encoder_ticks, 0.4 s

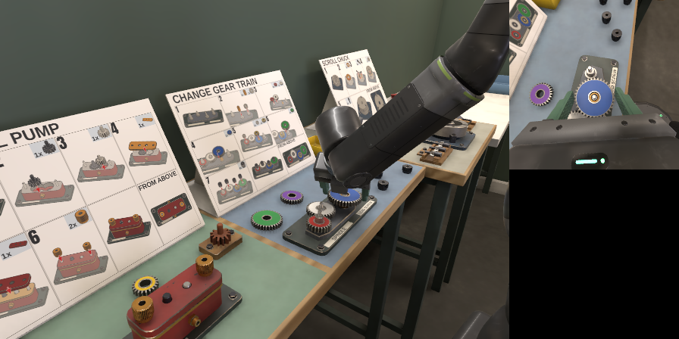R joints -12 21 119 -54 45 -62, 460 -85 61, 25 -53 -81, -90 -43 0, 75. Torso joints 377. Camera 57 524 442, 69 -59 -42, -65 -76 -1
1911,2289,3402,1428,2560,1343,75,377

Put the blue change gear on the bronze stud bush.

1916,2311,3415,1395,2538,1383,65,377
